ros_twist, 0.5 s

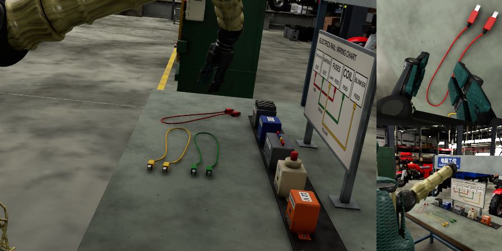R 732 -572 127, 15 29 -94, -45 -83 -33, 46. Camera -773 -1000 477, 90 29 -32, 34 -94 9

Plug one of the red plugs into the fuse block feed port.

twist: {linear: {x: 0.042, y: -0.173, z: -0.111}, angular: {x: 0.14, y: -0.07, z: -0.19}}
gripper: {position: 0.046}
